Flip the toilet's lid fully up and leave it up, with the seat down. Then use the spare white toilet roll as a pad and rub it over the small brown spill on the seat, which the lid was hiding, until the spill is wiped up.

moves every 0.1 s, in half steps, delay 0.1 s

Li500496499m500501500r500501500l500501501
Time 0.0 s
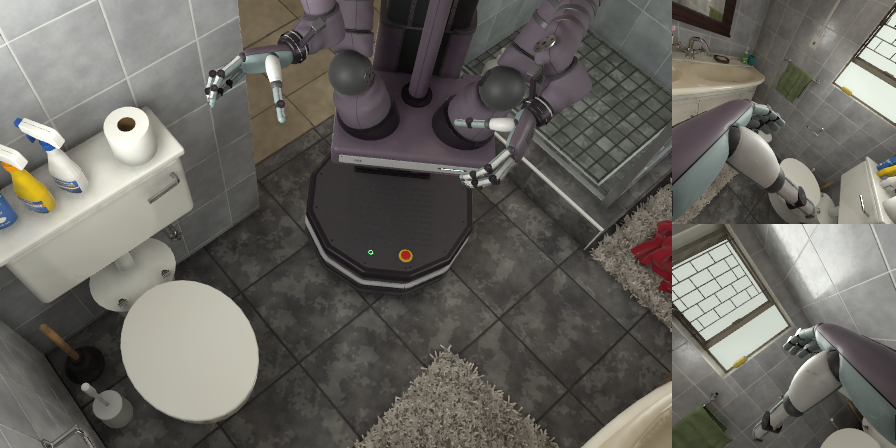C563 R477750438482523404403479513114t515476637i521609641m504609641r487610636l472611618e532751575 L585774434410544499498498600114t515524637i521391641m504391641r487390636l472389618e666749546

Li502485495m500515501r500515502l499495497
Li502485495r498515502l498504502
Li503485494m499514501r497516501l497513506
Li502486493m499512501r498515500l498513506
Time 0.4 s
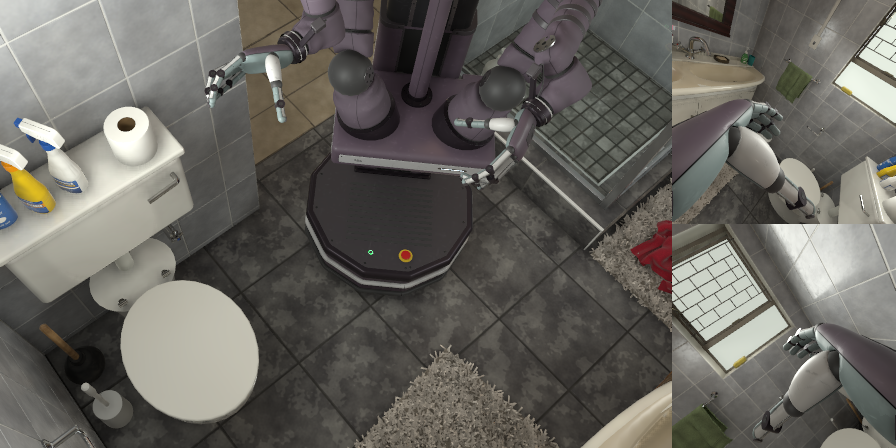C563 R477750438482523404403479513114t515476637i521609641m504609641r487610636l472611618e532751575 L585774434410544499498498600114t515524637i523377636m504404641r486404638l471389618e666749546

Li502486492m500512500r500515499l500513505
Li501486491m500512500r501514499l501510503
Li501487491m500511500r501512499l501509502
Li501487490m500511500r501511500l501506501
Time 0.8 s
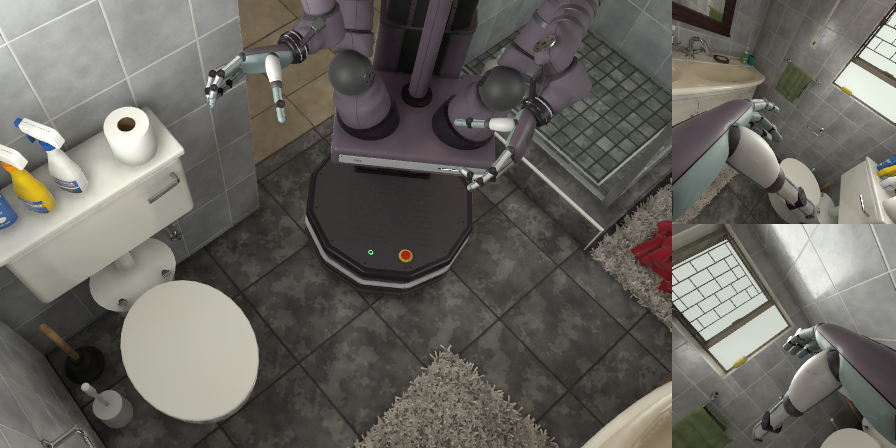C563 R477750438482523404403479513114t515476637i521609641m504609641r487610636l472611618e532751575 L585774434410544499498498600114t515525637i525359626m503418642r486421637l470407625e666749546

Li501488489m500511500r501510500l500505500
Li501488489m501511499r501510499l500505500
Li501492492m501511499r501508499l500505500
Ll501506500
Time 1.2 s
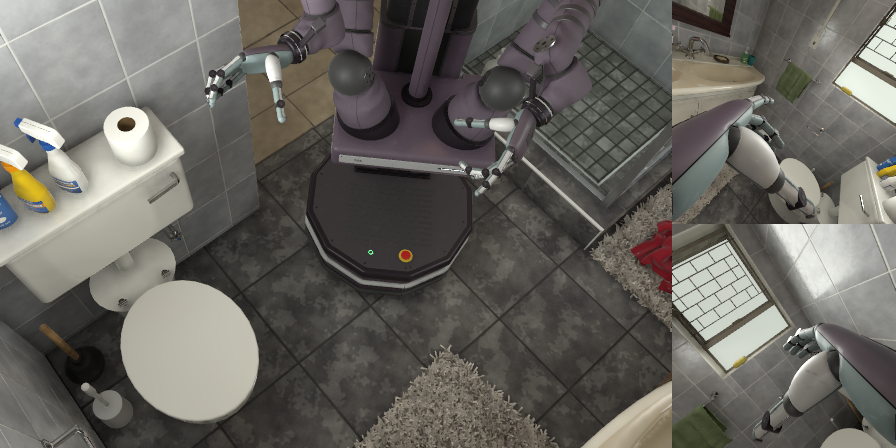C563 R477750438482523404403479513114t515476637i521609641m504609641r487610636l472611618e532751575 L585774434410544499498498600114t515525637i526343612m504432642r487434636l470414626e666749546

Ll501506500
Ll501506500
R499500502 L499504497l500505499
R493498506503504499500 L495518487496498494500l500504499
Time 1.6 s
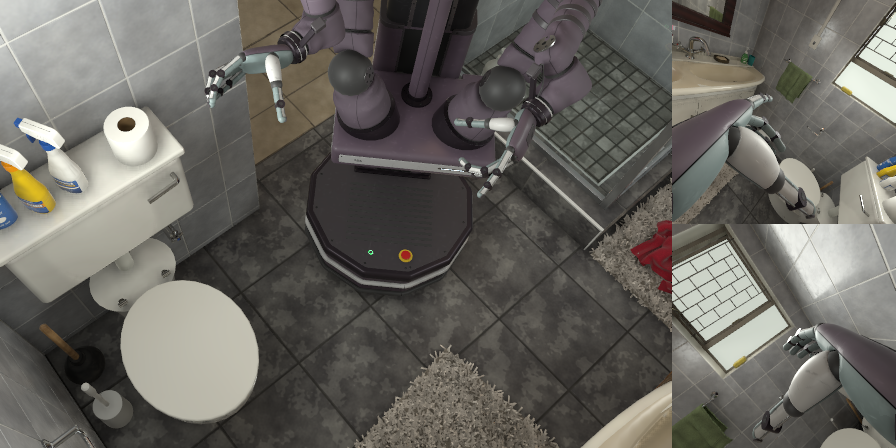C563 R477750438482523404403479513114t515476637i521609641m504609641r487610636l472611618e532751575 L585774434410544499498498600114t515525637i527341610m504438641r487438636l471421626e666749546

R488498512504510495500 L490538472490496487500l500503499
R479496517507518494500 L484564452483494478500l501504499
R473496523508522492500 L477586438480494472500l501504499
R466494529510528491500 L472602427475496467500l501504499
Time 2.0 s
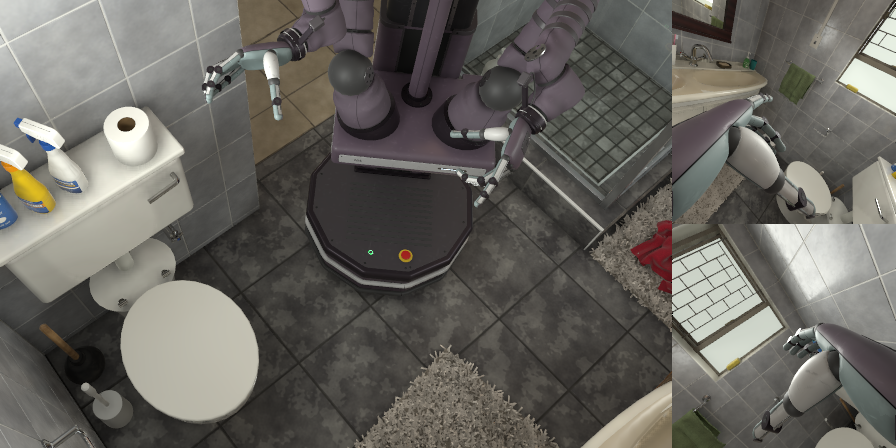C563 R475750440477526406404480518114t515476637i521609641m504609641r487610636l472611618e532751575 L583781429414550494496504600114t515525637i527341610m504438641r487438636l472427624e664748543

R462494534512532488500 L467610425472498464500l500504499
R457494538512534488500 L463616423468500462500l500504498
R457494538513534486500 L458620425466502463500
R457492540512534488500 L452620429465506465500l500503498
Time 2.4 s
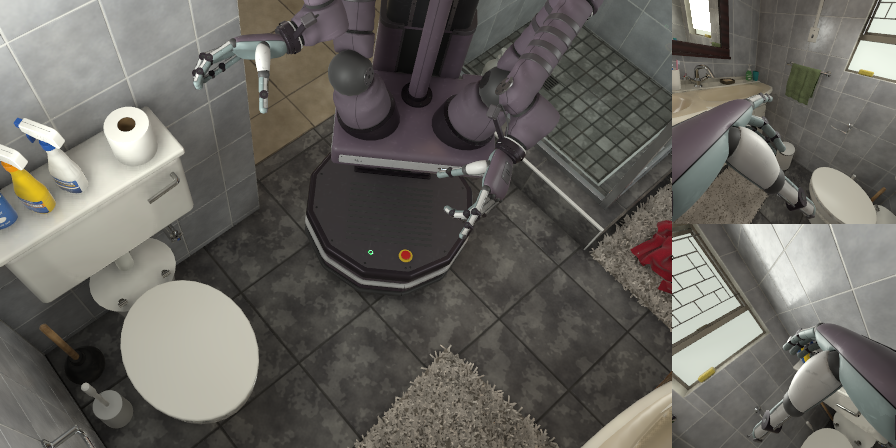C563 R468749446463533413407485534114t515476637i521609641m504609641r487610636l472611618e534750572 L578799417425565485497520598114t515525637i527341610m504438641r487438636l472432622e659742530

R457492538513534486500 L449622432467510466500l500503499
R456492538514536488500 L443622434466512468500
R456492538514536488500 L442622438467516471500
R456492538514536488500 L436622442466518472500
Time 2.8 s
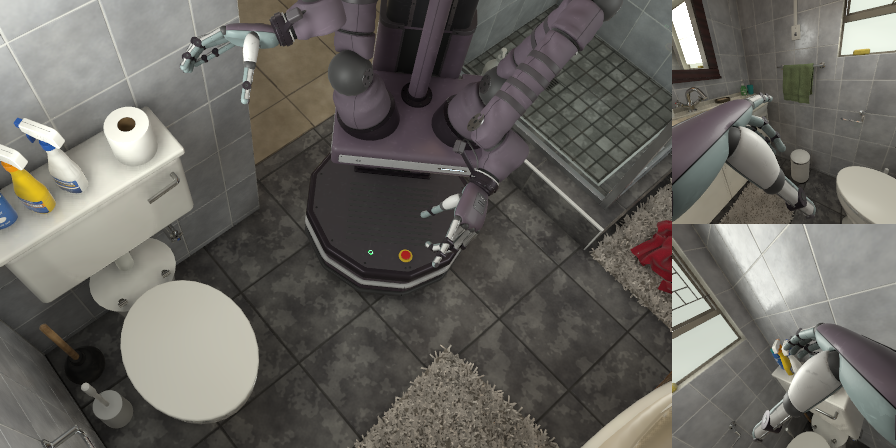C563 R460749453450542424414488550114t515476637i521609641m504609641r487610636l472611618e535747568 L571819405437574476508537592114t515525637i527341610m504438641r487438636l472435621e654739507

R456492538512534488500 L433624447468520473500
R455494539513534486500 L428624450469522476500
R453494539513536486500 L427622453470524478500e475584330
R453492539512536488500 L424622454469526480500e470596341
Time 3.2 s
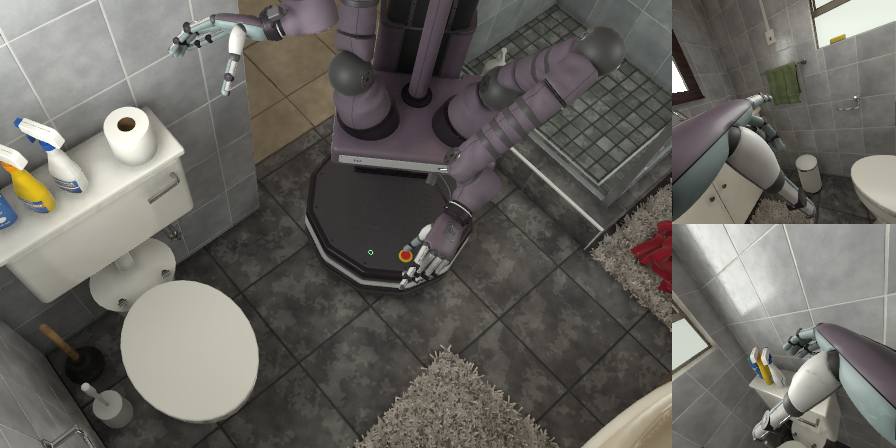C563 R452748459440551438424490564114t515476637i521609641m504609641r487610636l472611618e535744561 L560838396445578469525550583114t515525637i527341610m504438641r487438636l472435621e652747478

R454492537514536488500 L423622456470528483500
R456492538514534488500e491480444 L422622460471530486500
R453494539512534488500 L419622461472532488500
R453494539512536488500 L418620463474532489500
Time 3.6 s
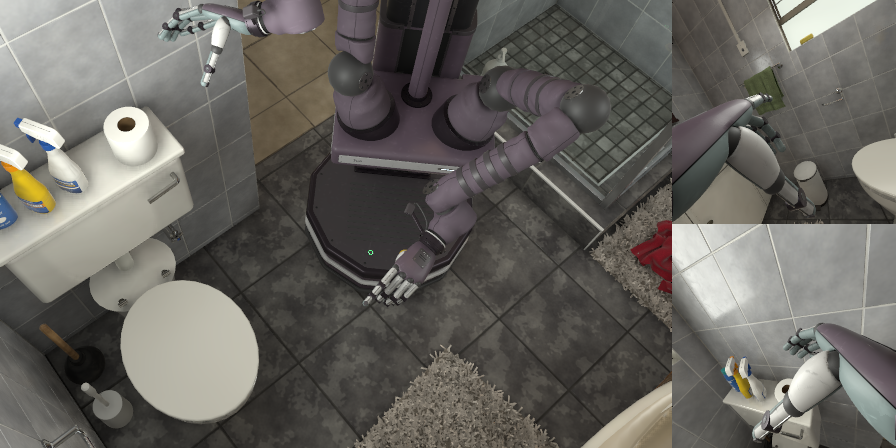C563 R444747466434559454437490577114t515476637i521609641m504609641r487610636l472611618e533740553 L548858388448578465542559569114t515525637i527341610m504438641r487438636l472435621e647763454

R453494539512536488500 L417620464475532492500
R456492538512534488500 L417620464478534495500
R458494536512532488500 L419618465480534496500
R462494532510528491500 L427608468481532498500
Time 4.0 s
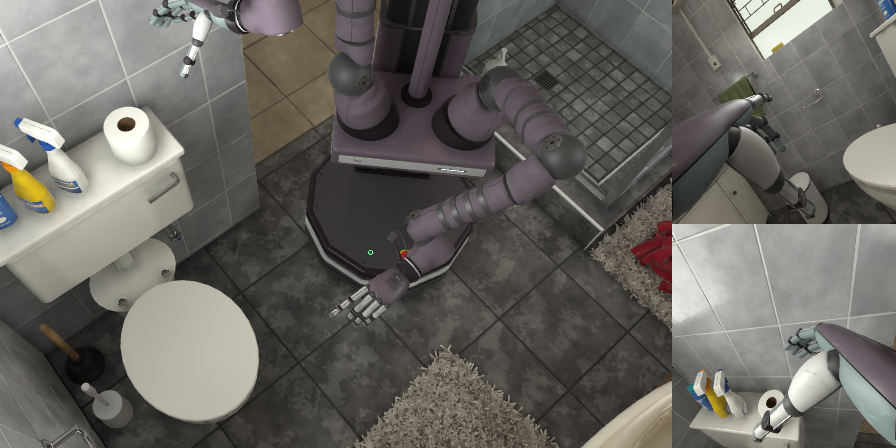C563 R437747472431566471452488587114t515476637i521609641m504609641r487610636l472611618e530738544 L534877382445576465556565552114t515525637i527341610m504438641r487438636l472435621e640783438

R469494526508522492500 L438594473483528499500
R478496521507516494500 L452572479487522499500
R485496515504512495500 L470550485492516499500
L484526491496508500500
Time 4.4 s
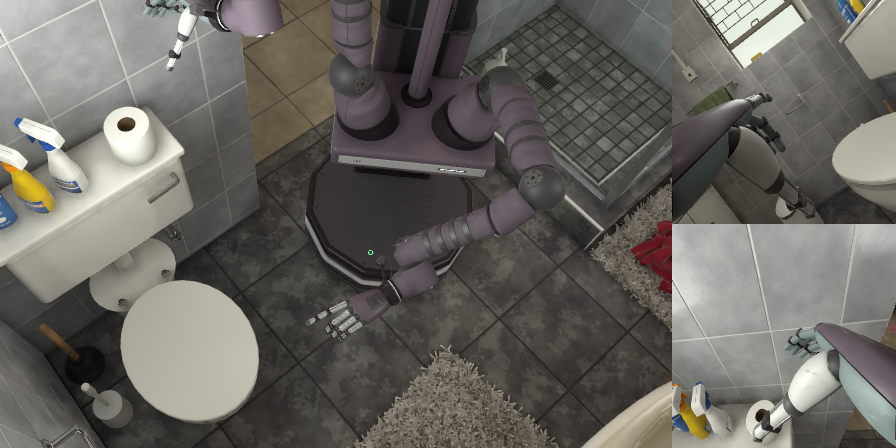C563 R432747477431571483463486592114t515476637i521609641m504609641r487610636l472611618e525737538 L524892378441574467564568537114t515525637i527341610m504438641r487438636l472435621e635802429

L493512495
hold
hold
hold
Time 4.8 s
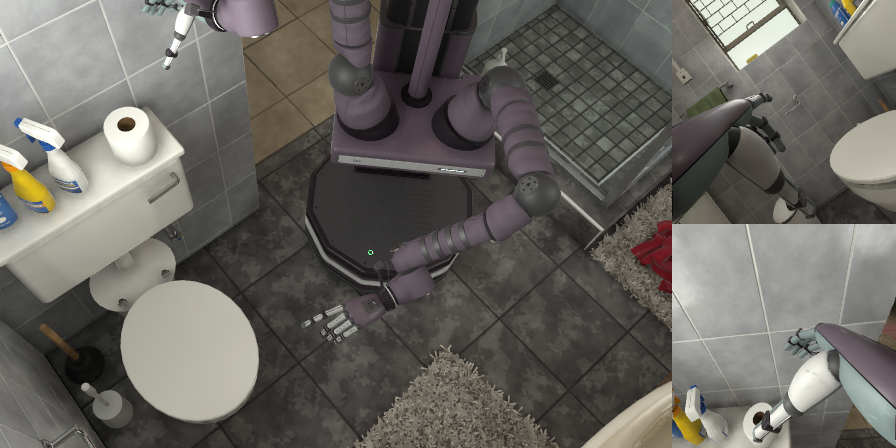C563 R431747477432571485465486592114t515476637i521609641m504609641r487610636l472611618e523737537 L522895377440573467564568535114t515525637i527341610m504438641r487438636l472435621e634807428

hold
hold
R503498503
R505496504 L503496503
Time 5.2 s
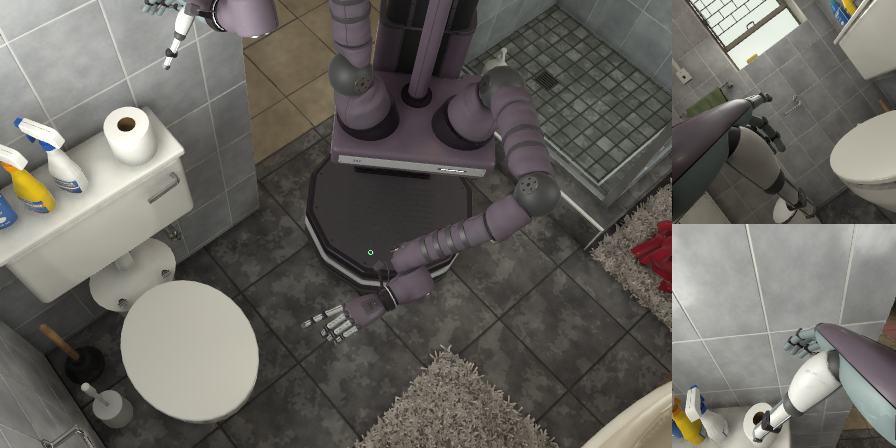C563 R431747477432571485465485592114t515476637i521609641m504609641r487610636l472611618e523737537 L522895377440573467564568535114t515525637i527341610m504438641r487438636l472435621e633807428

hold
hold
R503496503 L502496501
hold
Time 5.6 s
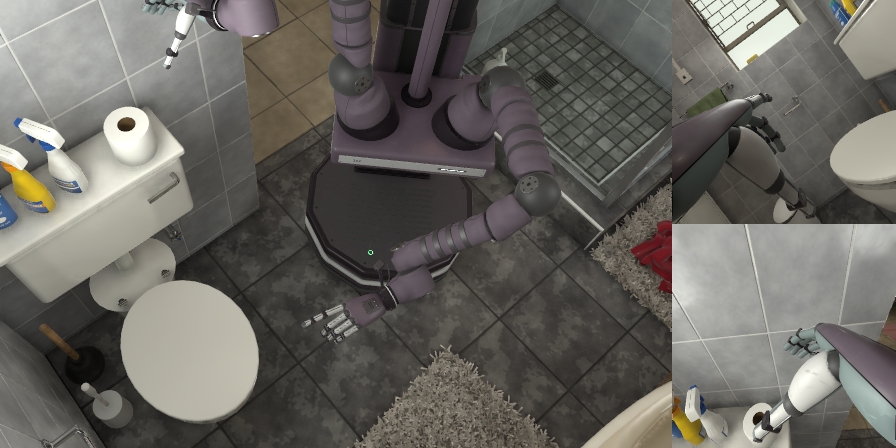C563 R431746478432571485465485592114t515476637i521609641m504609641r487610636l472611618e524737537 L523894377440573467564568535114t515525637i527341610m504438641r487438636l472435621e634807428

hold
hold
R501502503 L502500501
R501508503e503510499 L502508501e504514500
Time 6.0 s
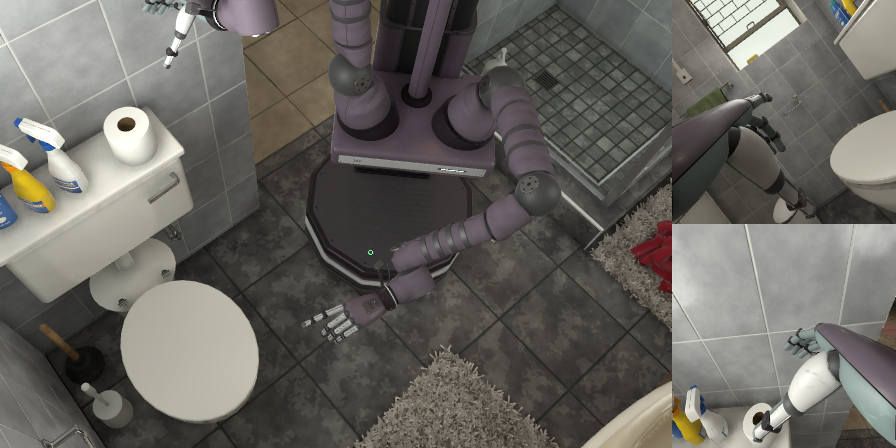C563 R431746478432571485465485592114t515476637i521609641m504609641r487610636l472611618e524737537 L523894377440573467564568535114t515525637i527341610m504438641r487438636l472435621e634807428

R501520503e503522499 L501520503e504526500
R503532503e501536498 L501534503e504540500
R504544502e501546498 L501546503e500550500
R504556502e502552501 L502556501e498558499
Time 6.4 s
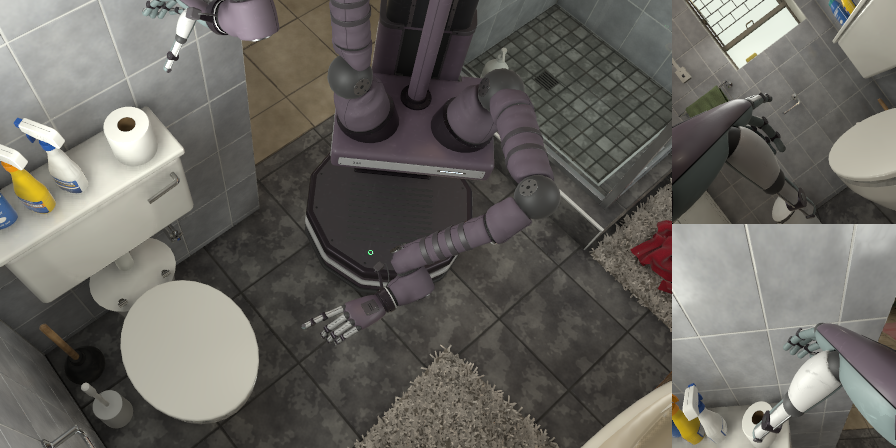C563 R431750478431571485465485592114t515476637i521609641m504609641r487610636l472611618e524739537 L523898377440573467564568535114t515525637i527341610m504438641r487438636l472435621e634810428

R501562503e502556501 L502562501e498564499
R501564503e499558502 L500562500e498564499
R501564503e499558502 L502562501e500564500
R504558502e500558500 L502556501e500558500
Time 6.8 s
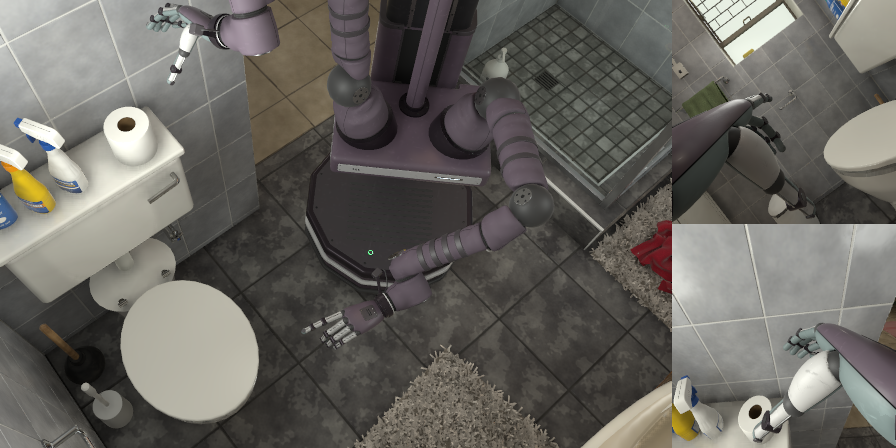C563 R431760478431571485465486592114t515476637i521609641m504609641r487610636l472611618e524748537 L523908377440573467564568535114t515525637i527341610m504438641r487438636l472435621e634819428

R503554503e500558500 L501554503e500558500
R503554503e500558500 L501554503e500558500
R501556503e498558499 L499556502e500560500
R501558503e498558499 L500558500e500560500
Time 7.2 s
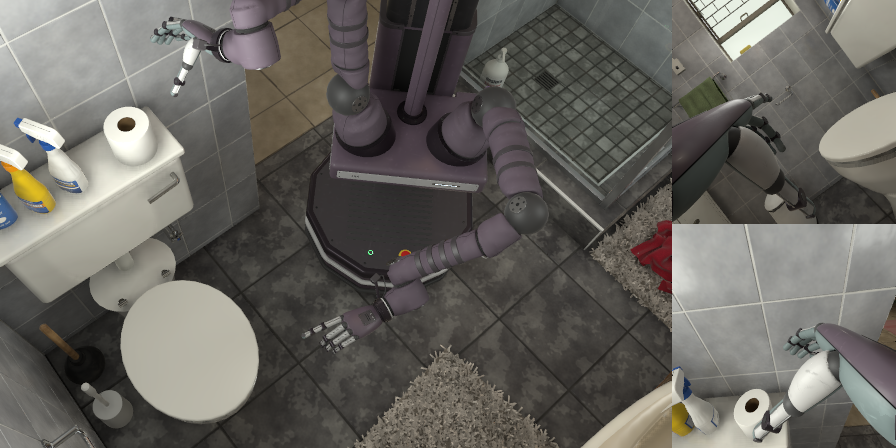C563 R431769478431571485465486592114t515476637i521609641m504609641r487610636l472611618e524757537 L523917377440573467564568535114t515525637i527341610m504438641r487438636l472435621e634829428

R502556501e498558499 L500556500e500558500
R502556501e498558499 L502556501e500558500
R501554503e500558500 L501556503e500558500
R503556503e500558500 L501556503e500558500
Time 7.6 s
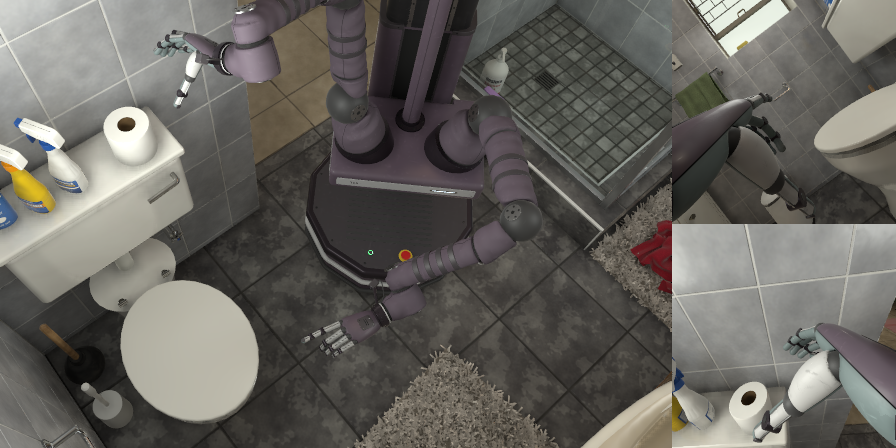C563 R431779478431571485465485592114t515476637i521609641m504609641r487610636l472611618e524766537 L523927377440573467564568535114t515525637i527341610m504438641r487438636l472435621e634838428

R503554503e500558500 L501554503e500558500
R503554503e500558500 L502552501e500556500
R502554501e499558497 L502554501e500556500
R502556501e498558499 L500556500e500558500
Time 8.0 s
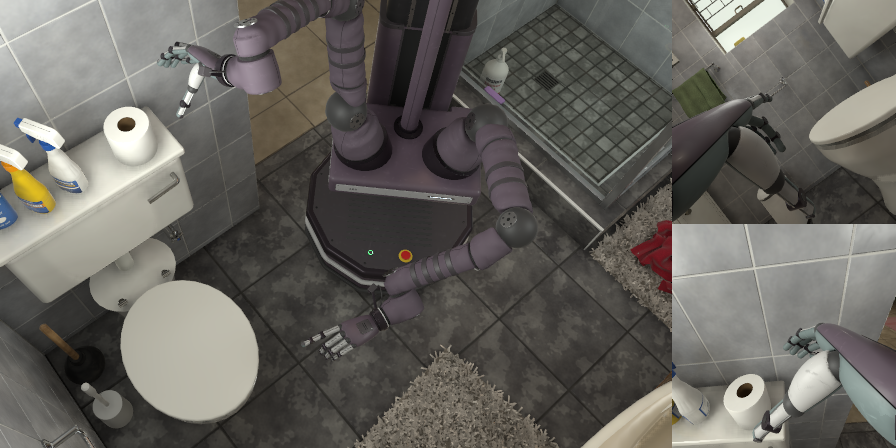C563 R431788478431571485465485592114t515476637i521609641m504609641r487610636l472611618e524775537 L523936377440573467564568535114t515525637i527341610m504438641r487438636l472435621e634847428

R502556501e498558499 L500556500e500558500
R501554503e500558500 L500554500e500558500
R501552503e501558498 L502550501e500554500
R501544503e499558497 L501544503e501548503
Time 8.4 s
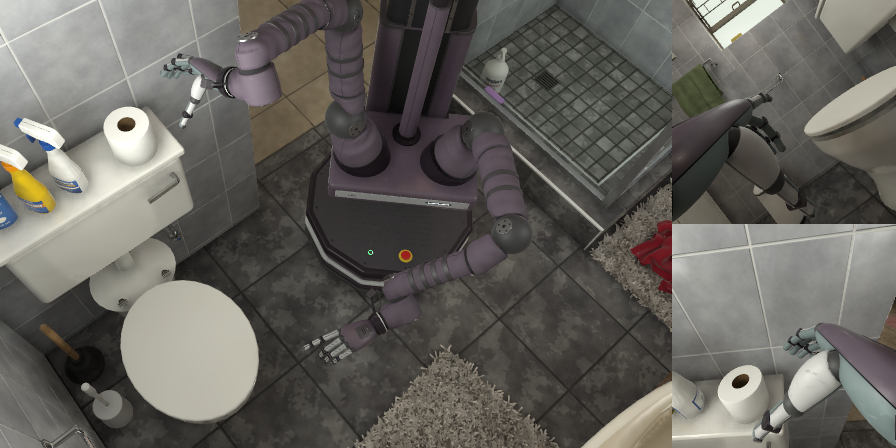C563 R431797478431571485465485592114t515476637i521609641m504609641r487610636l472611618e524784537 L523945377440573467564568535114t515525637i527341610m504438641r487438636l472435621e634857428

R502534501e497546497 L501534503e501538503
R502520501e496530498
L500508500
R503502503
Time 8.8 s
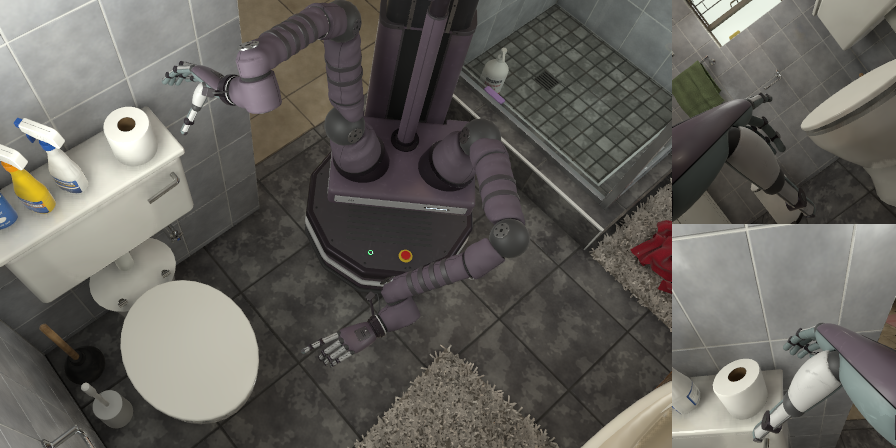C563 R431802478432571485465485592114t515476637i521609641m504609641r487610636l472611618e524792537 L523950377440573467564568535114t515525637i527341610m504438641r487438636l472435621e634863428

hold
hold
hold
L493516501
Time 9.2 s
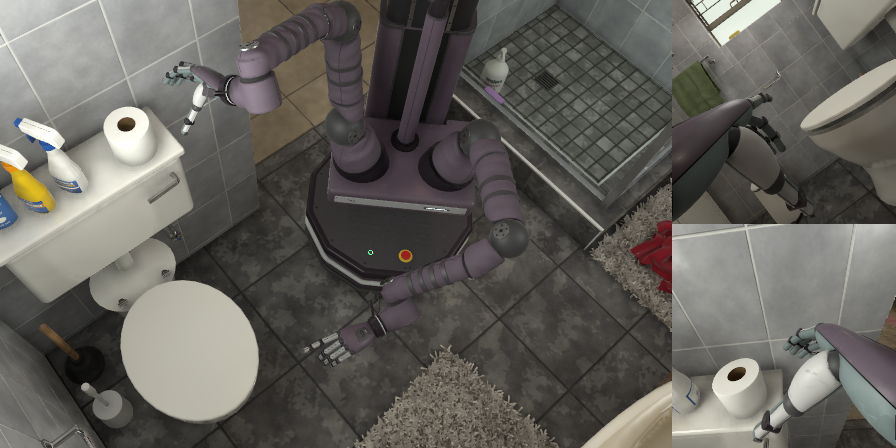C563 R431802478432571485465485592114t515476637i521609641m504609641r487610636l472611618e524793537 L523950377440573467564568535114t515525637i527341610m504438641r487438636l472435621e634863428

L482536501
L468564504501500498500
L455586503
L446602503501500498500
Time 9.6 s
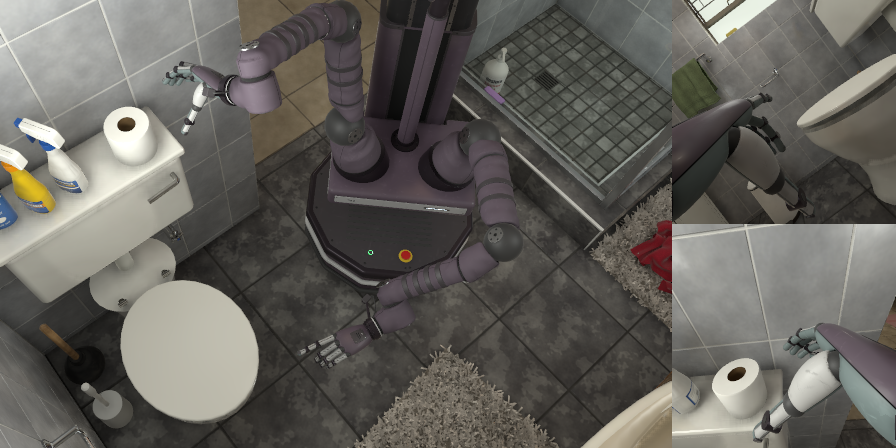C563 R431803478432571485465485592114t515476637i521609641m504609641r487610636l472611618e524793537 L519957377440573468565568535114t515525637i527341610m504438641r487438636l472435621e632867428

L441614505501500498500
L439620506502500496500
L439618506
L435604505
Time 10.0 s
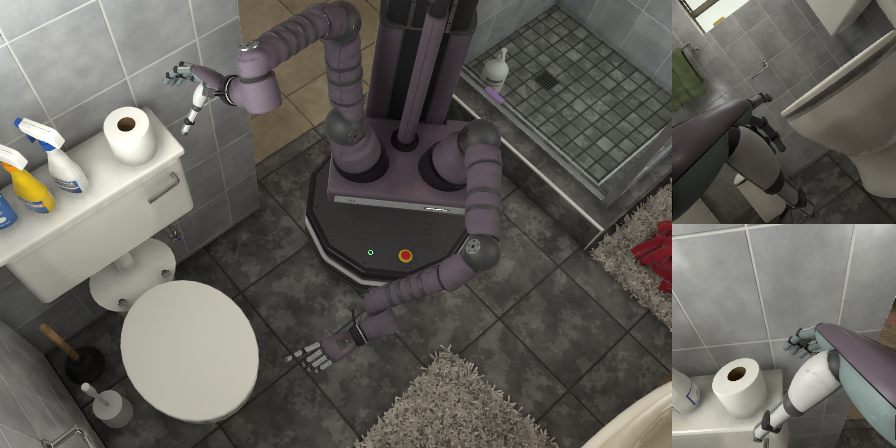C563 R431803478432571485465486592114t515476637i521609641m504609641r487610636l472611618e524793537 L510975378441575469566566536114t515525637i527341610m504438641r487438636l472435621e621882427

L435586505
L437558504
L444534504
L449514502
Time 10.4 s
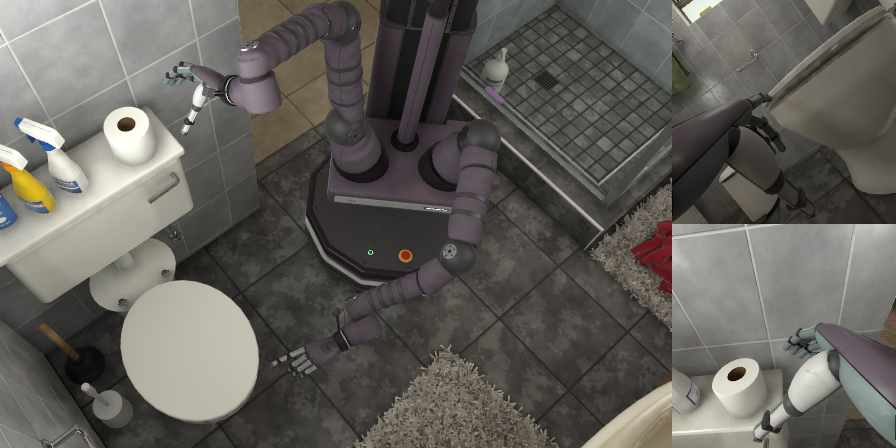C563 R431803478432571485465486592114t515476637i521609641m504609641r487610636l472611618e524793537 L500988378442575469566566536114t515525637i527341610m504438641r487438636l472435621e609897430

L454504502501500498500
L465500500
R502498501 L476498501
L487492501
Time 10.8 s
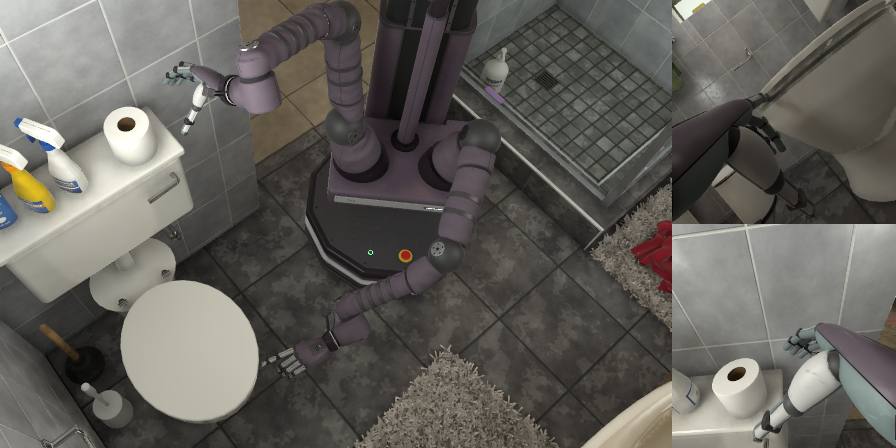C563 R431803478432571485465486592114t515476637i521609641m504609641r487610636l472611618e524793537 L493990378442576469567565536114t515525637i527341610m504438641r487438636l472435621e602901433

L493484501
L496474500
L497468501
L490462502
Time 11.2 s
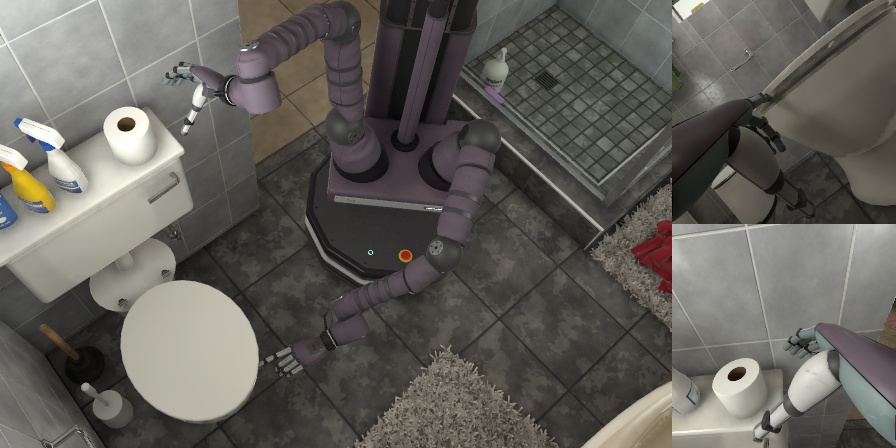C563 R431803478432571485465485592114t515476637i521609641m504609641r487610636l472611618e524793537 L491988378443576469567565536114t515525637i527342611m504438641r487438636l472435621e601900433

L484452502i501497497
L475436502i502491490
L472420505499500502500i503489488
L468404508i504491489
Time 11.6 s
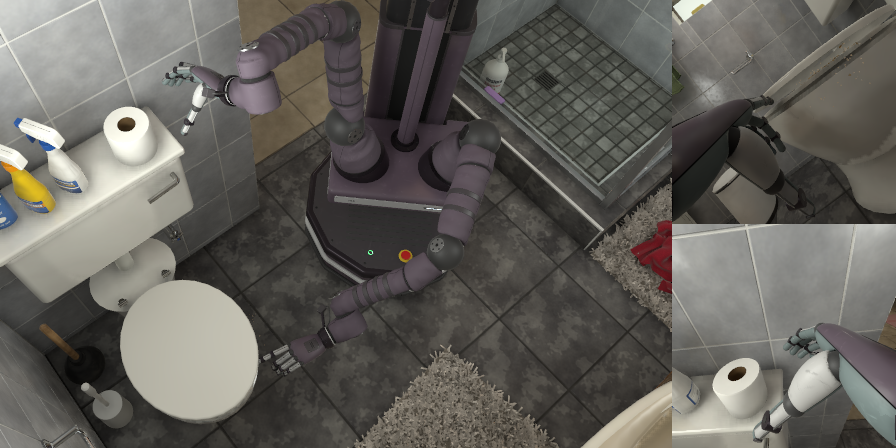C563 R431803478432571485465485592114t515476637i521609641m504609641r487610636l472611618e524793537 L489981379443576469567565536114t515525637i526344614m504438641r487438636l472435621e600894433

L466390514497504503500i504496495
L463374521497508503500i504496495
L462364527496512505500i504496495
L456358536498514506500i504496495e506412501
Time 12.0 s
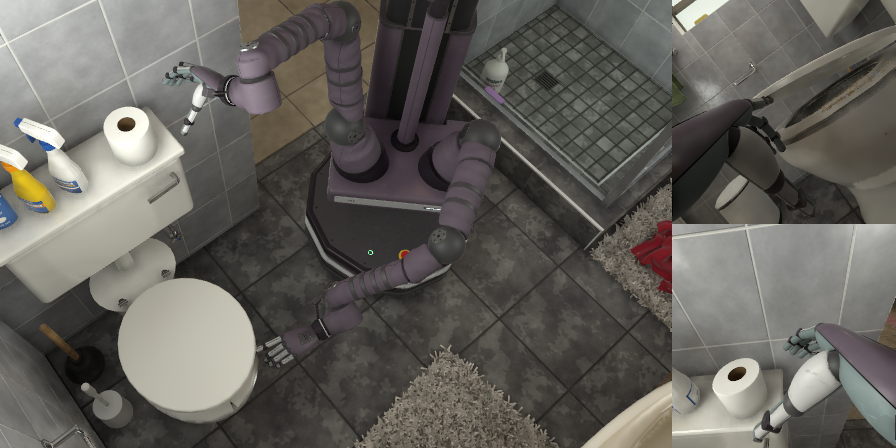C563 R431803478432571485465485592114t515476637i521609641m504609641r487610636l472611618e524793537 L484965381442576470567565535114t515525637i527344615m504438641r487438636l472435621e599882432

L453358543498516506500i503496495
L446364551498516506500
L441366557496516505500i503496495
L436374564496516505500i504496495
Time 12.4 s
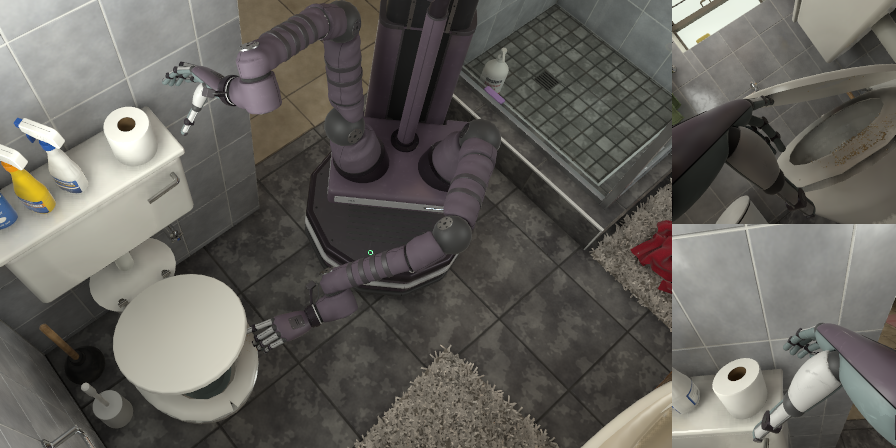C563 R431803478431571485465485592114t515476637i521609641m504609641r487610636l472611618e524793537 L476944387438574474568567530114t515525637i526346616m504438641r487438636l472435621e599868432

L431380570496516505500i505496495
L426390577496518505500i507496495
L419398583496518505500i508495494
L415406587496518505500i509495493
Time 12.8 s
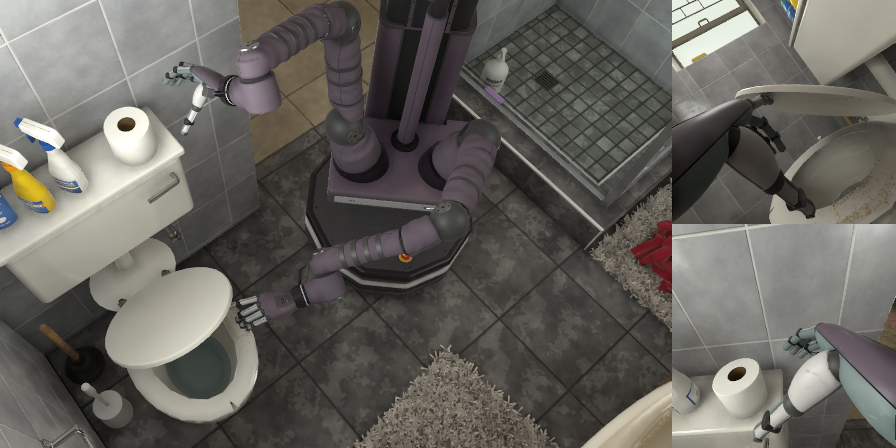C563 R431803478431571485465485592114t515476637i521609641m504609641r487610636l472611618e524793537 L465926397434572478568570524114t515525637i526345615m504438641r487438636l472435621e595857436

L410414592497518503500i509494492
L408424598497518503500i509493490
L405436600497518503500i507492490
L404446602496518505500i505495494
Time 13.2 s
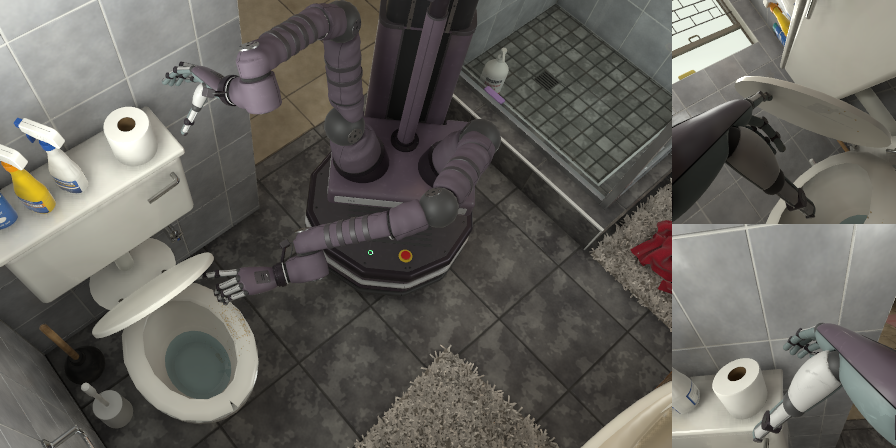C563 R431803478432571485465485592114t515476637i521609641m504609641r487610636l472611618e524793537 L451913411431570483568571518114t515525637i530340608m504438641r487438636l472435621e588850442

L404456602496518505500i501499499
L411466595496516505500i498503504
L420476585497514503500i495507509
L435488570497510503500i494510511
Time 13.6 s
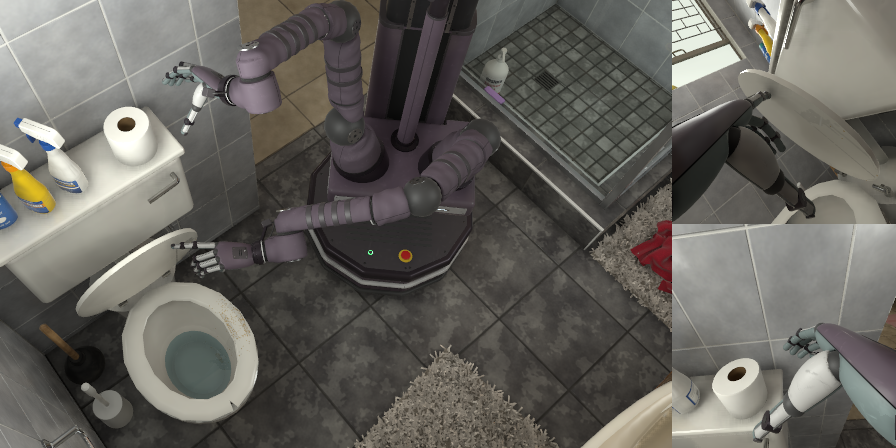C563 R431803478432571485465485592114t515476637i521609641m504609641r487610636l472611618e524793537 L436906426428568489567573512114t515525637i528338607m504438641r487438636l472435621e578850449

L448492556499508502500i496509509
L461498544499506502500i501504504
L467498536499506502500i507498498
L473500532497506501500i512492491
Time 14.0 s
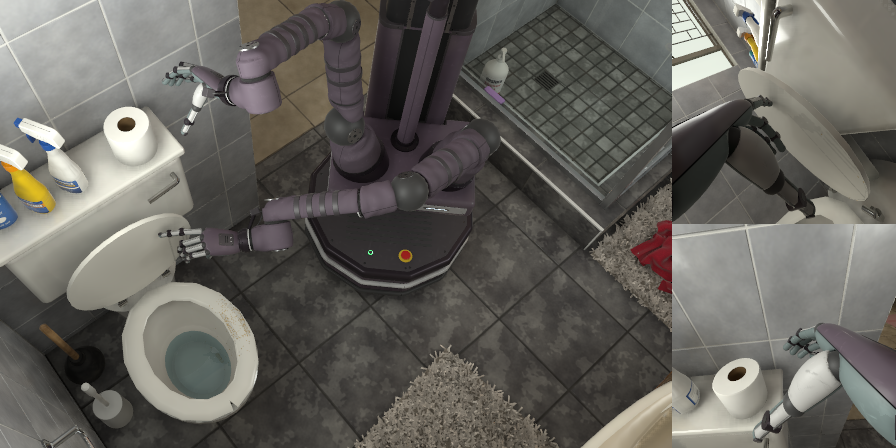C563 R431803478432571485465485592114t515476637i521609641m504609641r487610636l472611618e524793537 L428905435427567492567574509114t515525637i522346616m504438641r487438636l472435621e570853455

L477498527i513491489
L485496520i512491488
Li506493490
Li504495493
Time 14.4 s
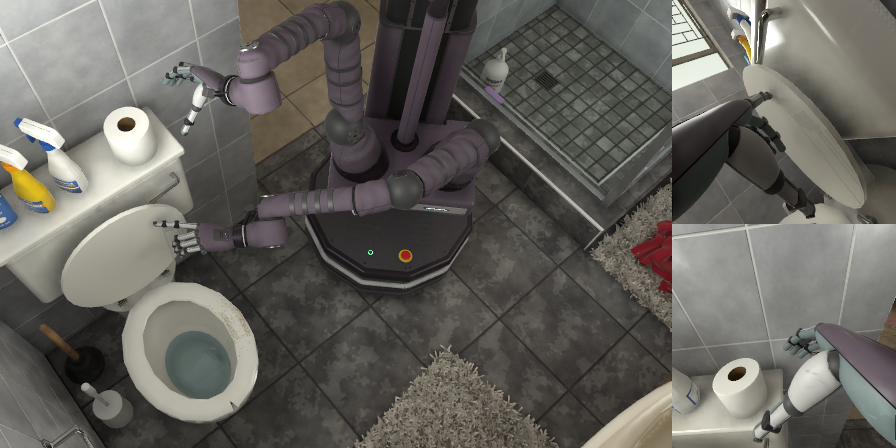C563 R431803478432571485465485592114t515476637i521609641m504609641r487610636l472611618e524793537 L424905438426567493566574508114t515525637i530337606m504438641r487438636l472435621e567855457

L497496507i500500499
Li498501501
Li498503503
Li498509511
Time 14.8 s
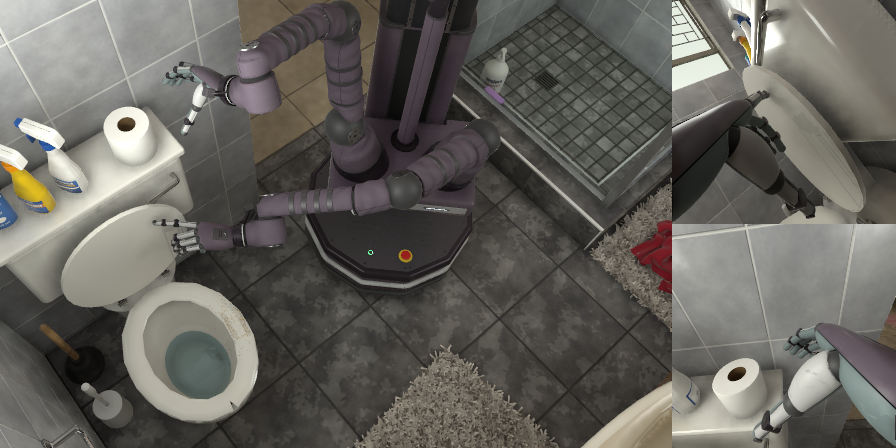C563 R431803478431571485465486592114t515476637i521609641m504609641r487610636l472611618e524793537 L424905439425566493566575508114t515525637i527335603m504438641r487438636l472435621e567855457

R497500501 L511498496t500497501i494573539m500456499r500461501l500464501
R492506499 L530496485498504499500t500501500i495574538m500454500l500458499
R481512498 L558494466498506499500t500501500i497560523r501466500l500464497
R473516497499500502500 L587490450500508500500i500504502m500486498r500482498
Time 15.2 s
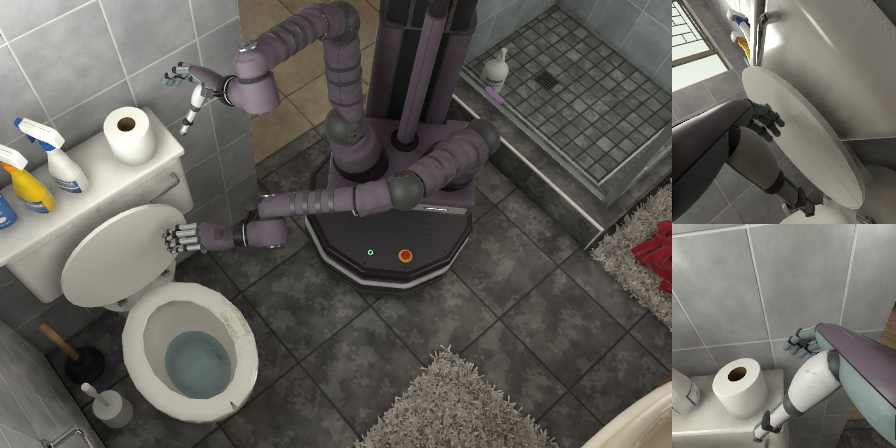C563 R430803478432571485465486592114t515476637i521609641m504609641r487610636l472611618e524793537 L426905438426567493566575506109t515524638i520403642m504398642r487403638l472399622e568855456

R463522495 L607488439500508500500i501485498l500496498
R455526494 L621486430500510500500i501483498l500496498
R450528494 L629488427500510500500e641528410
R449530493 L633488424500512500500i500497499
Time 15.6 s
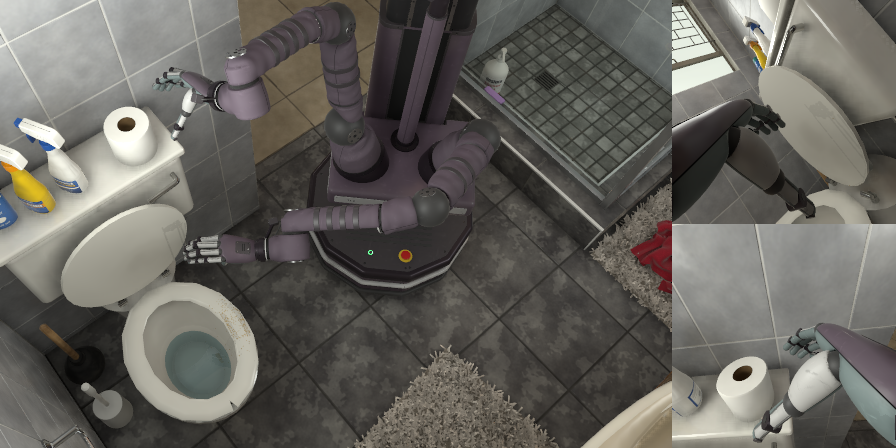C563 R424807477431571485465485592114t515476637i521609641m504609641r487610636l472611618e521793535 L442904429426567496567574503114t515525637i521392641m504390640r487391636l472390619e583854444

R449530493 L633486424500510500500
R449530493499500502500 L633486422500510500500
R452530495 L633486422500510500500
R457528494 L634488421
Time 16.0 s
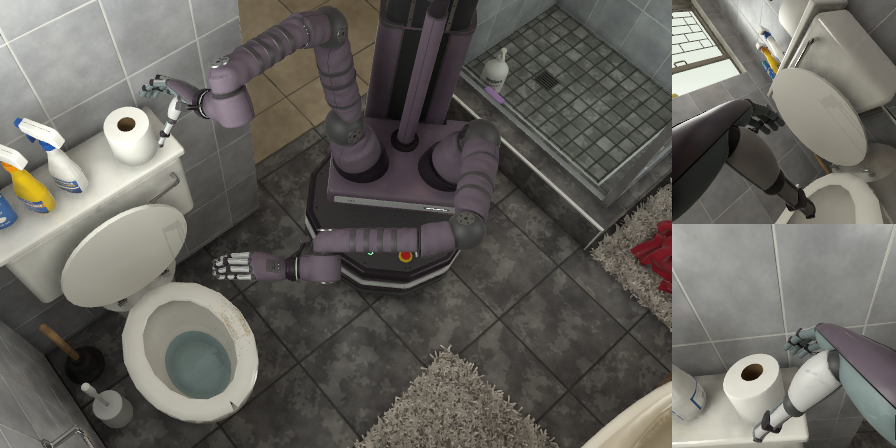C563 R415812475431571485465486592114t515476637i521609641m504609641r487610636l472611618e516793532 L462902417426567500567574499114t515525637i521391640m504390640r487390636l472389618e606861432

R461526494 L633486418500506500500
R465524496 L633486418
R468522497 L631488419
R471520496 L631488419501500498500
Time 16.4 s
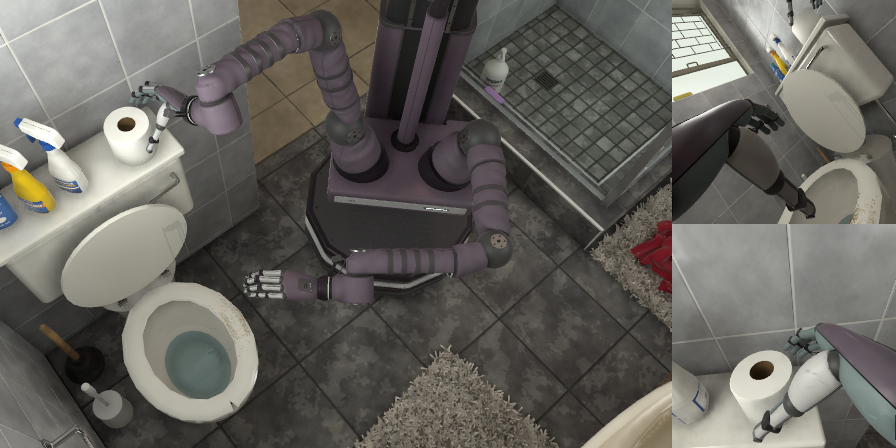C563 R409817474431571485465486592114t515476637i521609641m504609641r487610636l472611618e512794530 L483900404426567502567574497114t515525637i521391640m504390640r487390636l472389618e628876427

R476518496 L629488418
R477518497 L627488417501496498500
R479518498 L626492415501494498500
R479516498 L626490415502492496500
